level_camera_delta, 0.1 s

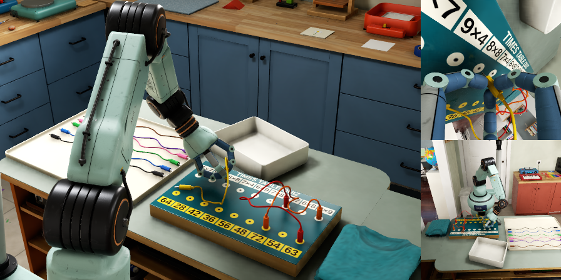R 27 798 1230, 61 77 -22, 72 -64 -25, 11, tips 0 -14 131, 11 7 130, -13 6 130. Base. Camera 1669, -1 49 87, 100 2 0

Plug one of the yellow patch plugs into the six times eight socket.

R499504502500500502489t500504498i488498492m513497491
